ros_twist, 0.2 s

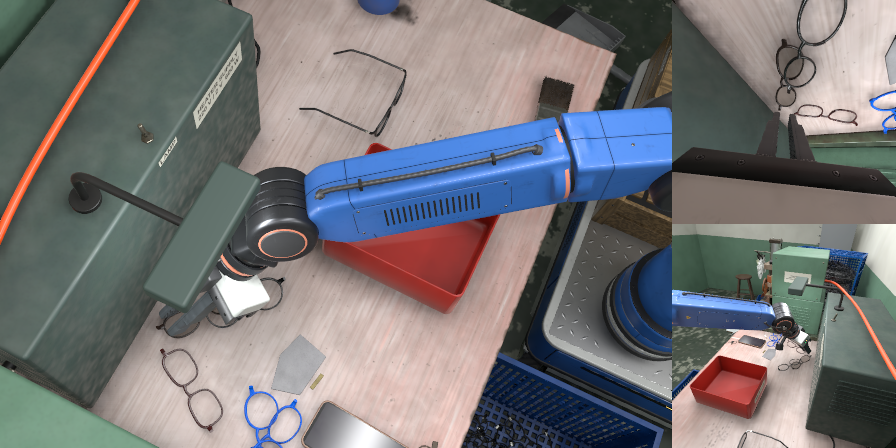R 829 -838 54, 45 -39 -80, 57 82 -8, 16. Camera 1029 -555 1099, -38 -13 -92, -43 90 5

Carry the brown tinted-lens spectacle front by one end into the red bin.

twist: {linear: {x: 0.008, y: -0.019, z: -0.005}, angular: {x: 0.00, y: 0.00, z: 0.00}}
gripper: {position: 0.016}
